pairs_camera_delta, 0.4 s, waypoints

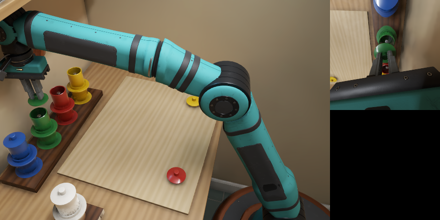R -376 -45 855, 1 72 69, -100 -4 6, 15. Camera 768, 0 -73 -69

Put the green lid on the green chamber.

position x=-10 y=+26 z=+7 rotation rx=-0.3 ry=-0.1 rz=+0.1 grip=-6
